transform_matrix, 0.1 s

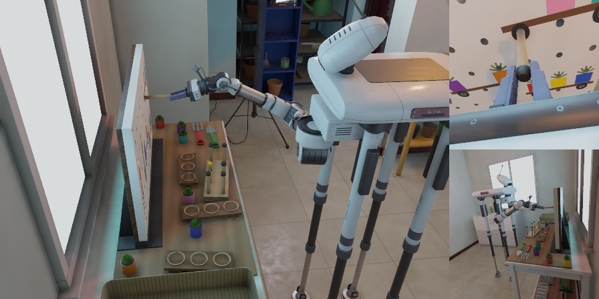R 749 -381 348, 96 2 -26, 2 -100 0, 19. Base. Camera 679 1201 1116, -8 -83 -55, -100 9 0
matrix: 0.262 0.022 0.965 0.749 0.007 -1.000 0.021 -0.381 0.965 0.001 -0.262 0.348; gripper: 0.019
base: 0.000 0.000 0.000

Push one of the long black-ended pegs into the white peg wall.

matrix: 0.262 0.022 0.965 0.756 0.007 -1.000 0.021 -0.380 0.965 0.001 -0.262 0.348; gripper: 0.000
